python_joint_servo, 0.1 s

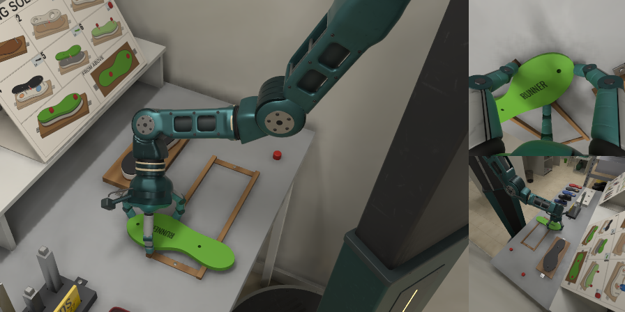R joints -48 16 60 40 -86 74, 267 319 26, -1 0 -100, 85 -53 -1, 99, tips 0 -61 153, 49 28 153, -49 28 153. Torso joints 836. Base. Camera -366 593 934, 57 -43 -71, -54 -84 8
arm.servo_j([-0.846, 0.283, 1.048, 0.696, -1.494, 1.290])
arm.gripper.move(0.099)
arm.move_thumb(0.000, -0.061, 0.153)
arm.move_index(0.049, 0.028, 0.153)
arm.move_middle(-0.049, 0.028, 0.153)
torso.move(0.836)
base.move(0.000, 0.000, 0.000)

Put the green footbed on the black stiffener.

arm.servo_j([-0.847, 0.265, 1.125, 0.693, -1.538, 1.329])
arm.gripper.move(0.084)
arm.move_thumb(0.000, -0.046, 0.153)
arm.move_index(0.032, 0.018, 0.151)
arm.move_middle(-0.032, 0.018, 0.151)
